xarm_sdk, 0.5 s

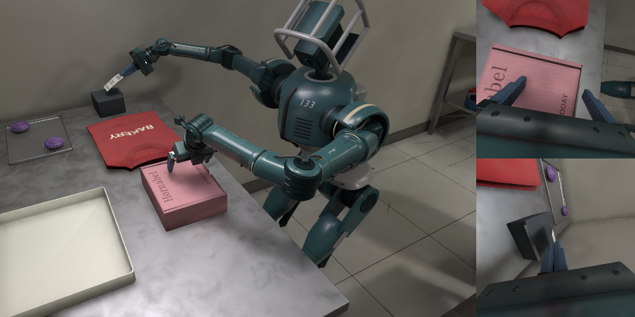R 481 -710 998, 91 3 -42, 42 0 91, 0. L 468 -56 930, -1 -52 -85, -100 4 -1, 110. Base. Camera 818 864 1596, -41 -72 -55, -87 49 1
right.set_servo_cartesian([480.6, -710.1, 997.6, 115.0, -0.7, 91.3])
right.set_gripper_position(2)
left.set_servo_cartesian([467.5, -56.2, 930.4, -179.3, -31.3, -92.5])
left.set_gripper_position(847)
base.move(0.0, 0.0, 0.0)

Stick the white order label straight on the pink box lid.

right.set_servo_cartesian([481.2, -688.5, 997.4, 114.9, -0.9, 91.3])
left.set_servo_cartesian([467.7, -56.2, 946.5, -180.5, -31.1, -91.9])
left.set_gripper_position(848)
base.move(0.0, 0.1, 0.0)
